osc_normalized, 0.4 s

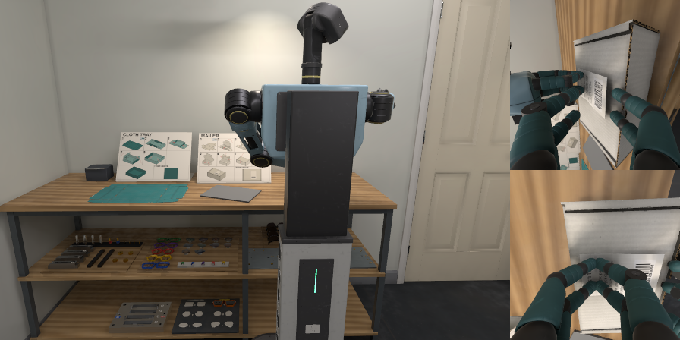R 493 -155 95, 0 0 -100, -100 -3 0, 0, tips 19 -4 130, 19 7 131, -19 7 131, -19 -4 130. L 394 -152 116, 81 3 -59, -59 -2 -81, 44, tips 19 30 131, 19 -30 131, -19 -30 131, -19 31 131. Base. Camera -1015 217 514, 97 -3 -25, -3 -100 1

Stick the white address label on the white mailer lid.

[0.000, 0.000, 0.000, 0.000, 0.000, 0.000, 1.00, 0.000, 0.000, 0.000, 0.000, 0.000, 0.000, 0.000, 0.000, 0.000, 0.000, 0.000, 0.000, -0.105, 0.002, 0.008, 0.003, 0.071, -0.001, 0.21, 0.000, 0.000, 0.000, 0.000, 0.000, 0.000, 0.000, 0.000, 0.000, 0.000, 0.000, 0.000, 0.000, 0.000, 0.000]
